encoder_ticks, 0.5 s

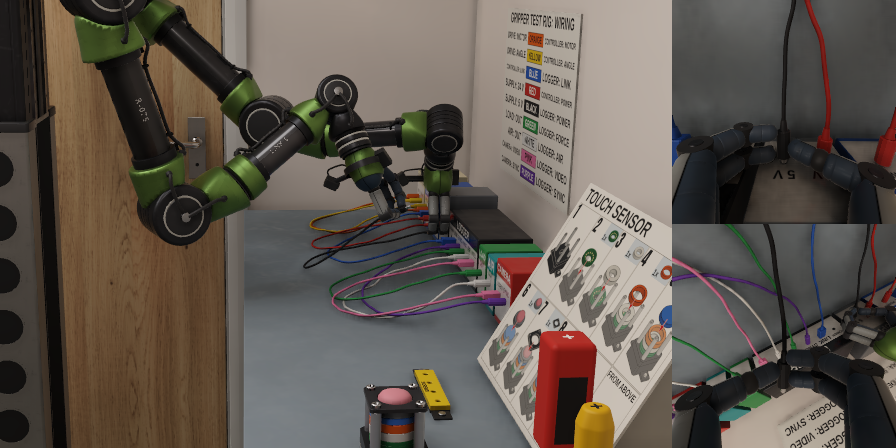R joints -23 11 115 -33 -112 -58, 573 -73 131, 56 24 -79, 14 91 38, 6, tips 0 -12 128, 12 11 130, -12 10 130. L joints -14 40 56 -40 -101 -87, 685 138 42, 0 0 -100, 8 100 0, 10, tips 0 12 126, 12 -15 131, -12 -15 130. Torso joints 645. Base. Camera 292 -1774 527, 10 97 -23, 100 -9 1
1786,2169,3360,1672,777,1391,6,0,-12,128,12,11,130,-12,10,130,1883,2508,2685,1587,897,1061,10,0,12,126,12,-15,131,-12,-15,130,645,0,0,2048

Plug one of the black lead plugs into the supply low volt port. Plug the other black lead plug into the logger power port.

1786,2169,3360,1672,777,1391,0,0,-4,123,12,3,126,-12,3,127,1882,2509,2683,1588,897,1062,10,0,17,130,12,-10,131,-12,-10,131,645,0,0,2048
